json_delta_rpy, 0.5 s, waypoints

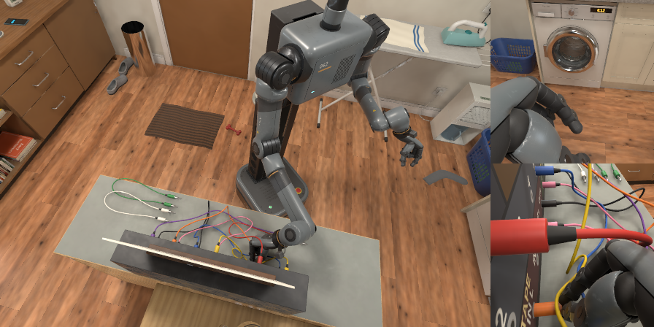R 462 -500 47, 37 -41 -84, -90 -37 -22, 0, tips 16 44 122, 24 55 126, 6 44 69, -13 41 61. L 479 242 168, 48 -31 -82, -35 -93 14, 12, tips 17 -27 123, 25 -66 125, 6 -44 75, -13 -40 67. Base. Camera 595 -683 1076, -43 31 -85, 52 85 5

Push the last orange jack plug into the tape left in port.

{"right": {"position": {"x": 2.6, "y": -0.8, "z": -5.0}, "rotation": {"roll": 0.1, "pitch": -0.4, "yaw": 0.6}, "thumb": {"thumb_x": 1.9, "thumb_y": 4.2, "thumb_z": -1.3}, "index": {"index_x": -1.1, "index_y": -10.7, "index_z": -3.7}, "middle": {"middle_x": 0.0, "middle_y": -0.1, "middle_z": -0.1}, "ring": {"ring_x": -0.2, "ring_y": -0.1, "ring_z": -0.4}}, "left": {"position": {"x": 3.2, "y": -2.7, "z": -0.8}, "rotation": {"roll": 0.2, "pitch": 0.2, "yaw": 0.0}, "thumb": {"thumb_x": -0.4, "thumb_y": 0.6, "thumb_z": -0.1}, "index": {"index_x": 0.1, "index_y": 0.1, "index_z": 0.0}, "middle": {"middle_x": 0.0, "middle_y": 0.1, "middle_z": -0.8}, "ring": {"ring_x": -0.2, "ring_y": 0.4, "ring_z": -0.2}}, "base": {"forward": 0.1, "left": 0.0, "turn_left": 0.0}}
